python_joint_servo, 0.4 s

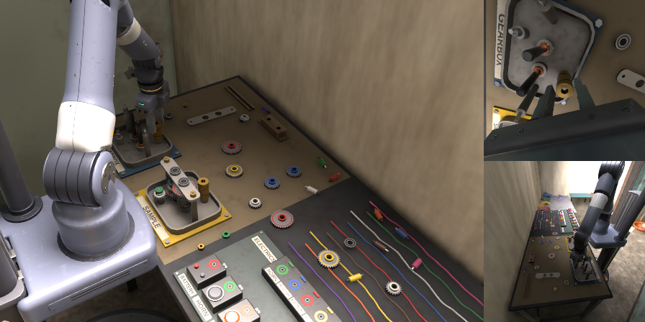R joints -49 43 94 0 43 102, 347 325 77, 0 0 -100, 80 60 0, 36. Torso joints 585. Base. Camera -48 -752 939, 40 63 -67, 85 -53 1
arm.servo_j([-0.847, 0.749, 1.645, -0.002, 0.746, 1.779])
arm.gripper.move(0.036)
torso.move(0.585)
base.move(0.000, 0.000, 0.000)

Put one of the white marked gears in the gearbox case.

arm.servo_j([-0.804, 0.688, 1.582, 0.006, 0.869, 1.730])
arm.gripper.move(0.045)
